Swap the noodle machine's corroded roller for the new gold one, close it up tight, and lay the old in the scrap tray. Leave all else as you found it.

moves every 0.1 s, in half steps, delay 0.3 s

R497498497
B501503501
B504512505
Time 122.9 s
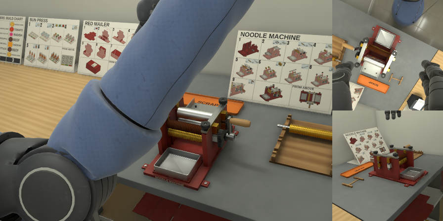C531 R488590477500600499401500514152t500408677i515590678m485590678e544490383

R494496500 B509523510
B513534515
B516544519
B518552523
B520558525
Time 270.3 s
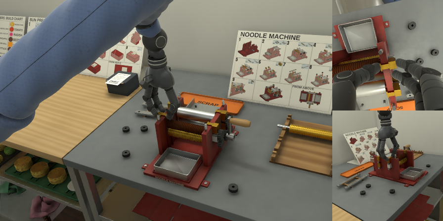C531 R483647490500600500428500569028t500473676i515527678m485521676e500510394

R496482498
R496470498
R496462498
R496464498
R497468500
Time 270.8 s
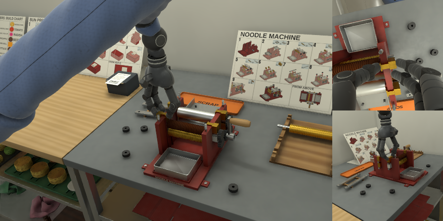C531 R483645490500600500428500569027t500473676i515527678m485520676e499509393

R499474498
R499484498
hold
R498496497
hold
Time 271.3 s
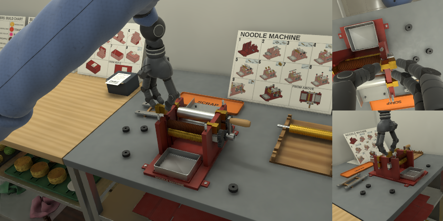C531 R482637490500600500428500569027t500474676i515528678m485520676e497506391

Rt500507498i500491498
hold
hold
R499496498
hold
hold
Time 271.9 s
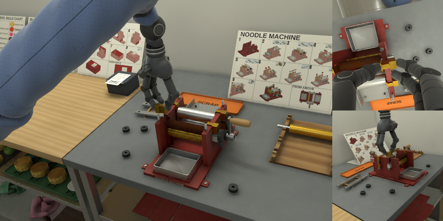C531 R482637490500600500428500569027t500474676i515528678m485520676e497505390

hold
R482480503502480499500i500489497m500499500
R462468512502460499500
R428484527500436500500e479476550
R405516539500420500500e481486580
R402546541500414500500e486502591
R412564536500418500500e493514589
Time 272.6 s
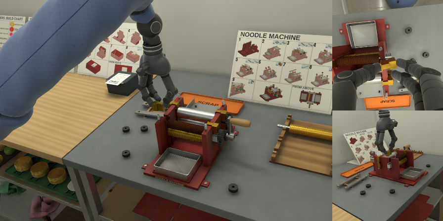C531 R479634492500600500419500558027t500474676i515528678m485519676e495503391

R428576527501420502500e496522587
R441584520502420503500e499530584
R452590515504420502500
R465592510503424500500
R477586506503434500500
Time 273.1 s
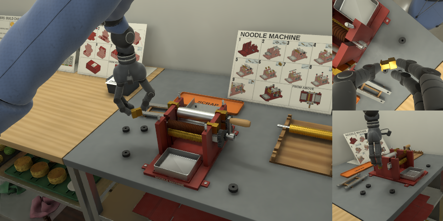C531 R458645501501600499400501495026t500474676i515528678m485519676e489501415

R490570503503452500500
R496550498503470500500
R499534496
R498526497t500504499i500493498
R499512498t500501500i500498500
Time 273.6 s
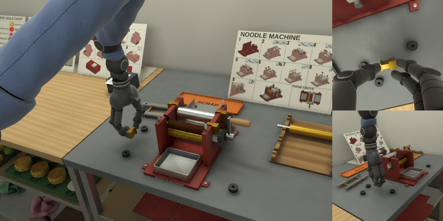C531 R448669505500600499425500434026t500474676i515528678m485519676e488510435

Rt500499500i500501500m500501500
Rt500498500i500503500m500503500
Rt500497500i500504500m500504500
Rt500495500i500505500m500508501
Rt500494500i500503500m500510501
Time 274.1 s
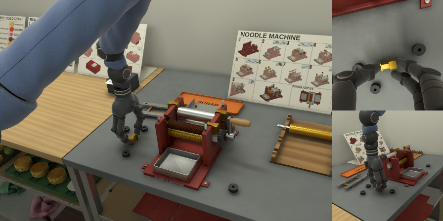C531 R448677505500600500431500428028t500473676i515529678m485519676e489513438

Rt500496500m500509501
Rm500507501
hold
hold
hold
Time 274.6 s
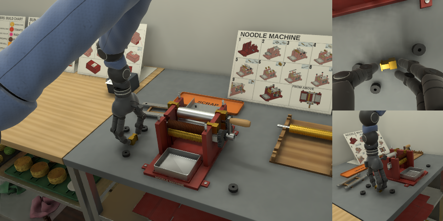C531 R448677505500600500431500428042t500466676i515533678m485529677e489514438

R499470498500498500500e496486488
R500440497500494500500t500498500m500502500e491466470
R505410494500478500500e487448451
R513392488500462500500m500501500e485440434
R530390481500454500500i500501500e484438420
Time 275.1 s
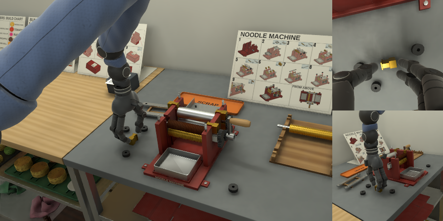C531 R449675505500600500431500428044t500466676i515533678m485533678e489512437

R545398473500452500500
R558406468499452498500
R572412460499450498500
R585418451499446498500
R595426444499446498500e474458415
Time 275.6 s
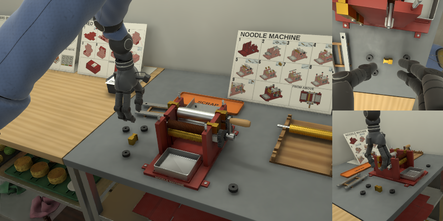C531 R457647500500600501462501408047t500464676i515534678m485534678e485496417

R603434441499444498500
R607446440499444498500
R612456437498444497500e490488441
R615468434498446497500e527528431
R615482434499446498500e560564422
